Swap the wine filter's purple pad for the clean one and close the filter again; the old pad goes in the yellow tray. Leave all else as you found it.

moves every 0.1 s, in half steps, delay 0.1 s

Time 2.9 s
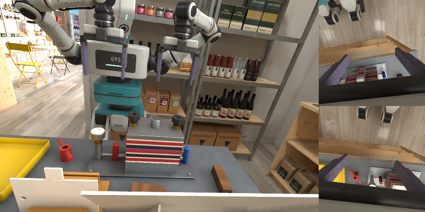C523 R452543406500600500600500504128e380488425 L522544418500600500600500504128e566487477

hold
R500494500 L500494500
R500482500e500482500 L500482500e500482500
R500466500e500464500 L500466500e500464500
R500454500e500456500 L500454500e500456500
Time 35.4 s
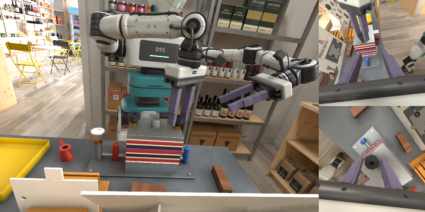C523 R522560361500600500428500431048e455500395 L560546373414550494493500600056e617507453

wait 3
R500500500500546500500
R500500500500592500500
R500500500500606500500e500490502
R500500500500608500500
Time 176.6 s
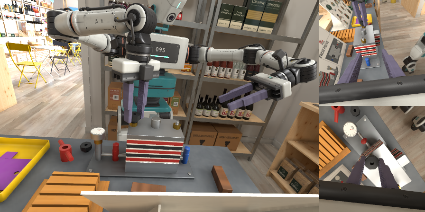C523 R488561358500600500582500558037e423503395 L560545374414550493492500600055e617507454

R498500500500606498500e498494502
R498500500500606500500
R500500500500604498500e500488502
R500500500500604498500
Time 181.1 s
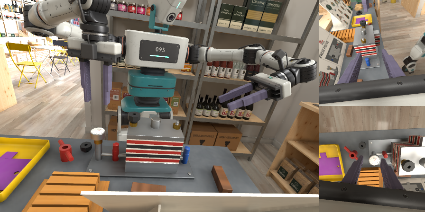C523 R457553365500600500600500495049e396501407 L560545374414550493492500600055e617507454

R473512504502464500500
R474516505502464500500
R476520505500464500500
R479522504500464500500
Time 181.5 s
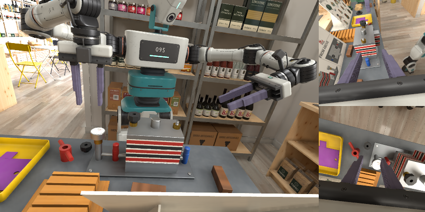C523 R451556366500600500597500523049e392505409 L560545374414550493492500600055e617507454

R483524503500464500500
R485526503500464500500
R487528503500464500500
R491528502500464500500
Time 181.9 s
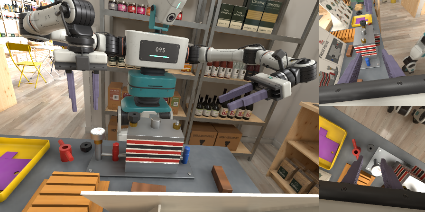C523 R448562367500600500588499547049e389507411 L560545374414550493492500600055e617507454

R494530501500464502500e493506505
R496530501500464502500
R498530500500464500500
R498530500500462500500
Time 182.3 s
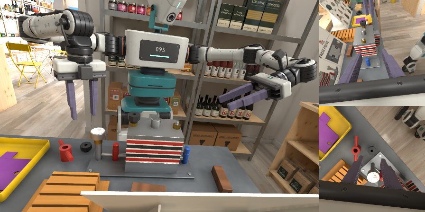C523 R447569367500600500569500572049e387510412 L560545374414550493492500600055e617507454

R500530500500462500500
R500530500498464500500
R500530500498464500500
R500530500500464500500
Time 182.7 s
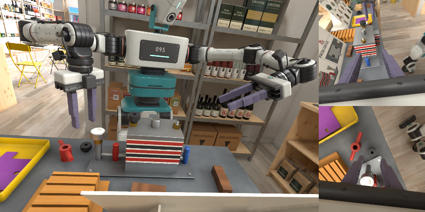C523 R447576367500600500545500589049e387513412 L560545374414550493492500600055e617507454

R500530500500464500500
R500532500500464500500
R500530500500464500500e500504500
R500530500500464500500e500502500
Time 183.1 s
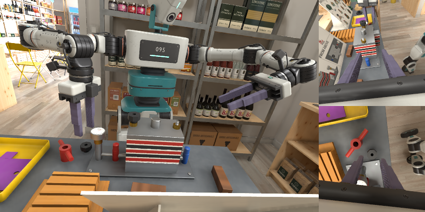C523 R446583367500600500519500598049e387515412 L560545374414550493492500600055e617507454

R500528500500466500500
R500518500500480500500
hold
hold
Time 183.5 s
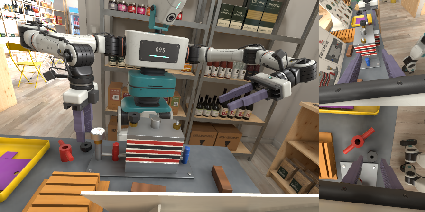C523 R447587367500600500503500600049e387516412 L560545374414550493492500600055e617507454

hold
R500516500500504500500
R500534500500506498500
R500546500500508498500
R500548502500510500500
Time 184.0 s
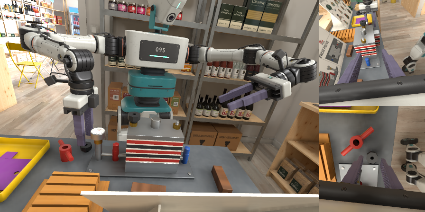C523 R447592367500600501506499600049e387517412 L560545374414550493492500600055e617507454

R502542502
R500530500
R500516500
hold
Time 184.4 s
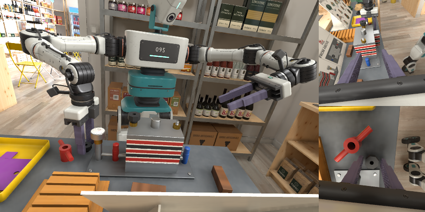C523 R447600367500600501509499600049e387520411 L560545374414550493492500600055e617507454

R500500500
R500500500498500500460
R500500500498500500460
R500500500500500500460
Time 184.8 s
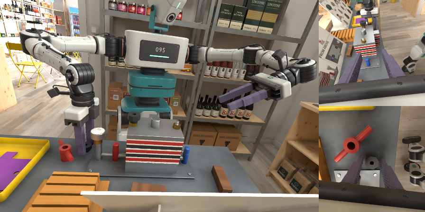C523 R447600367500600500509500600049e387521411 L560545374414550493492500600055e617507454

hold
R500500500500500500460
hold
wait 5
R500484500
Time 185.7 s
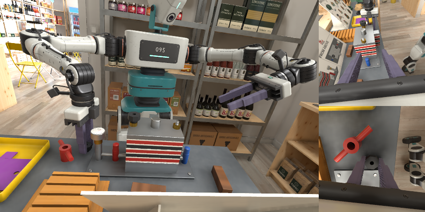C523 R447600367500600500509500600034e387521412 L560545374414550493492500600055e617507454

R500466500500498500500
R500450500500492500500
R500440502502484500500
R500426500502476500500e500468502
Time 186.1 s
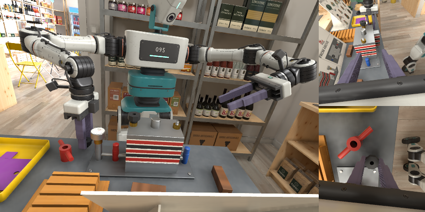C523 R447592367501600500505500600034e386518412 L560545374414550493492500600055e617507454

R500416500500468500500
R500412500500466500500
R500412500502466502500
R506414499502464502500
